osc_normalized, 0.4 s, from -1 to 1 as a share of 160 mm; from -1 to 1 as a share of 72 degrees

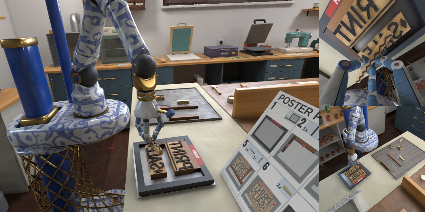R 311 -270 78, 0 0 -100, -94 -35 0, 15, tips 0 -17 147, 13 8 146, -12 8 146. Base. Camera 298 -879 452, 8 92 -39, 99 -11 -4

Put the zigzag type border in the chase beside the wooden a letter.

[-0.153, -0.278, -0.061, 0.000, -0.002, -0.188, 0.99, 0.000, 0.000, 0.000, 0.000, 0.000, 0.000, 0.000, 0.000, 0.000, 0.000, 0.000, 0.000]
